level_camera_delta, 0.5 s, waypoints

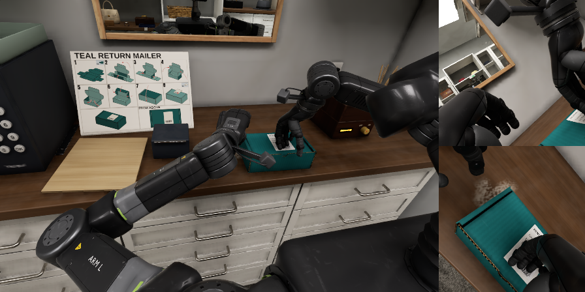R 235 388 554, 15 94 -32, -36 35 87, 69, tips 15 3 124, 20 85 126, 4 89 125, -12 91 122, -27 92 108. L 86 337 552, 22 70 68, -21 72 -67, 30, tips 14 -24 124, 21 -69 125, 4 -69 125, -13 -70 122, -28 -72 110. Base. Camera 485, 3 58 82, 100 -6 0

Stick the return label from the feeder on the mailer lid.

R510506540499500498507t500500500i501511498m500505501r500500500l500501499 L500501500500500500501t500500500i500501500m500501500r500500500l500500500 B500500500
